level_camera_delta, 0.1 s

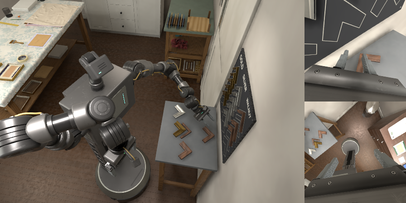R -116 721 284, 0 100 0, -54 0 -84, 110. L 405 1205 751, 70 58 -43, -70 40 -59, 42. Base. Camera 2198, -1 79 62, 100 1 0

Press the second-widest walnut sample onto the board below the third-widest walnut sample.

R501500500 L499536501508502527500 B500500500
